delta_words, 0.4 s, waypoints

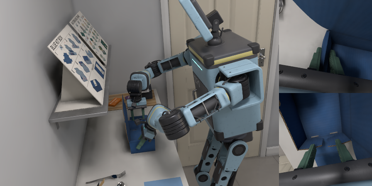R -97 806 1348, -2 100 0, -99 -2 -10, 50. L -99 844 1133, -58 82 -4, -7 -1 100, 21. Base. Camera 1759, -5 43 90, 99 11 0

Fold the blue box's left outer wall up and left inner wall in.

R right 3 down 13 away 1 tipright 1 open 1 L left 1 down 19 near 7 tipaway 0 close 12 B500500500
